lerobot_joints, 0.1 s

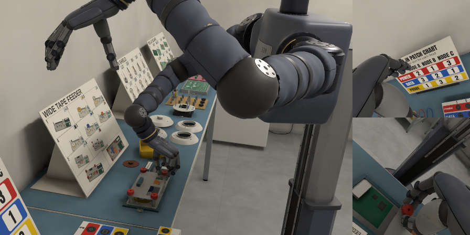R joints 51 35 -85 94 91 -90 -116, 340 -149 51, 0 0 -100, -99 12 0, 15, tips 14 31 125, 24 61 125, 7 60 126, -10 42 60, -22 41 54. L joints 92 51 -58 103 70 -98 44, 560 254 503, 0 0 -100, -100 0 0, 96, tips 15 12 123, 21 -106 124, 4 -106 125, -13 -107 122, -28 -104 102. Torso joints 861. Base. Camera 476 1068 699, -12 -93 -35, -99 10 7
{"right_j1.pos": 51.2, "right_j2.pos": 35.4, "right_j3.pos": -85.0, "right_j4.pos": 94.0, "right_j5.pos": 90.7, "right_j6.pos": -90.4, "right_j7.pos": -115.8, "right_grip.pos": 15, "right_thumb_x.pos": 13.9, "right_thumb_y.pos": 30.7, "right_thumb_z.pos": 124.8, "right_index_x.pos": 24.0, "right_index_y.pos": 61.4, "right_index_z.pos": 125.0, "right_middle_x.pos": 6.5, "right_middle_y.pos": 59.8, "right_middle_z.pos": 125.6, "right_ring_x.pos": -10.4, "right_ring_y.pos": 41.8, "right_ring_z.pos": 59.8, "right_little_x.pos": -21.9, "right_little_y.pos": 40.7, "right_little_z.pos": 54.5, "left_j1.pos": 91.7, "left_j2.pos": 50.9, "left_j3.pos": -57.6, "left_j4.pos": 102.9, "left_j5.pos": 69.8, "left_j6.pos": -98.0, "left_j7.pos": 44.3, "left_grip.pos": 100, "left_thumb_x.pos": 15.1, "left_thumb_y.pos": 12.0, "left_thumb_z.pos": 123.1, "left_index_x.pos": 21.1, "left_index_y.pos": -105.7, "left_index_z.pos": 124.2, "left_middle_x.pos": 4.0, "left_middle_y.pos": -106.2, "left_middle_z.pos": 125.3, "left_ring_x.pos": -12.5, "left_ring_y.pos": -106.9, "left_ring_z.pos": 121.5, "left_little_x.pos": -28.1, "left_little_y.pos": -104.4, "left_little_z.pos": 102.2, "t1.pos": 860.9, "forward.pos": 0.0, "left.pos": 0.0, "turn_left.pos": 0.0}

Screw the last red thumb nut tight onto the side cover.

{"right_j1.pos": 46.5, "right_j2.pos": 42.5, "right_j3.pos": -79.7, "right_j4.pos": 97.4, "right_j5.pos": 93.5, "right_j6.pos": -77.9, "right_j7.pos": -98.8, "right_grip.pos": 0, "right_thumb_x.pos": 16.1, "right_thumb_y.pos": 36.6, "right_thumb_z.pos": 122.8, "right_index_x.pos": 23.6, "right_index_y.pos": 58.9, "right_index_z.pos": 124.5, "right_middle_x.pos": 6.3, "right_middle_y.pos": 55.9, "right_middle_z.pos": 124.2, "right_ring_x.pos": -10.5, "right_ring_y.pos": 41.9, "right_ring_z.pos": 59.2, "right_little_x.pos": -21.5, "right_little_y.pos": 40.7, "right_little_z.pos": 54.6, "left_j1.pos": 91.7, "left_j2.pos": 50.9, "left_j3.pos": -57.7, "left_j4.pos": 102.9, "left_j5.pos": 69.8, "left_j6.pos": -98.0, "left_j7.pos": 44.4, "left_grip.pos": 100, "left_thumb_x.pos": 15.1, "left_thumb_y.pos": 12.0, "left_thumb_z.pos": 123.1, "left_index_x.pos": 21.1, "left_index_y.pos": -105.7, "left_index_z.pos": 124.2, "left_middle_x.pos": 4.0, "left_middle_y.pos": -106.2, "left_middle_z.pos": 125.3, "left_ring_x.pos": -12.5, "left_ring_y.pos": -106.9, "left_ring_z.pos": 121.5, "left_little_x.pos": -28.1, "left_little_y.pos": -104.4, "left_little_z.pos": 102.2, "t1.pos": 861.2, "forward.pos": 0.0, "left.pos": 0.0, "turn_left.pos": 0.0}
